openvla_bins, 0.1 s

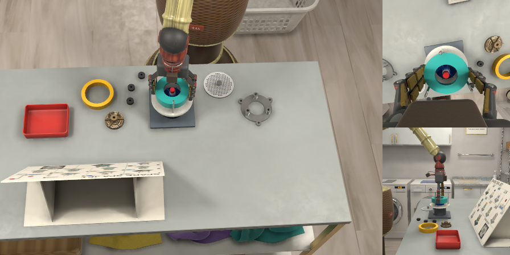R -61 -114 1639, -5 46 89, -100 -7 -2, 106. Base. Camera 1522, 5 -45 -89

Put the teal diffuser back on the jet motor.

128 129 130 128 128 128 186 128 128 128
